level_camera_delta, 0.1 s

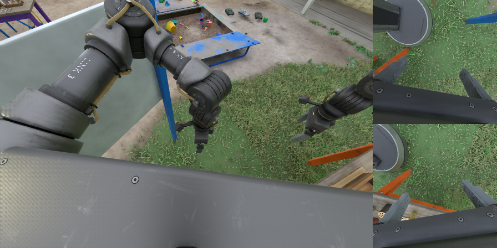R 515 510 252, 0 100 -1, 56 0 83, 110. L 56 511 210, 1 100 0, 6 0 100, 110. Base. Camera 777, 0 88 48, 100 0 0

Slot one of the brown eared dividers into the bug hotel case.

R501500500500500500500 L501500500500500500500 B552497430
